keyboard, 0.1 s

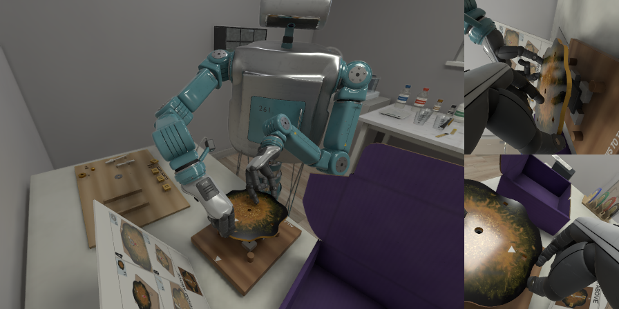R -7 395 348, 10 99 10, 66 1 -75, 8, tips 13 31 124, 15 65 125, 7 43 72. L 108 388 452, 24 75 -62, 77 23 59, 35, tips 15 -12 124, 15 -81 125, 6 -44 74. Base. Camera 1288, 2 50 87, 100 -5 0

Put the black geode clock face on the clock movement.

R> f3 s4 z2 L> a1 f3 s4 x15
